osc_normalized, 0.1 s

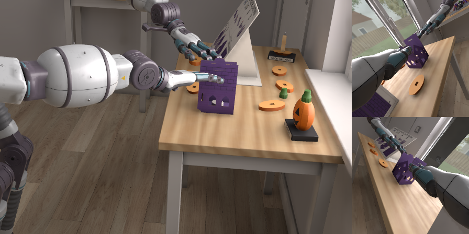R 680 -116 54, 27 25 -93, 67 65 37, 35, tips 72 128 92, 37 177 119, 6 189 126. L 682 175 59, 26 -27 -93, -65 66 -38, 35, tips 72 -128 91, 37 -177 119, 6 -189 125. Base. Camera 731 -1394 635, -6 90 -43, 100 9 5

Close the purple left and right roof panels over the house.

[0.002, 0.014, 0.006, 0.000, 0.000, 0.000, 0.40, 0.000, 0.000, 0.000, 0.000, 0.000, 0.000, 0.000, 0.000, 0.000, 0.001, -0.019, 0.006, 0.000, -0.001, 0.014, 0.41, 0.000, 0.000, 0.000, 0.000, 0.000, 0.000, 0.000, 0.000, 0.000, 0.000, 0.000, 0.000]
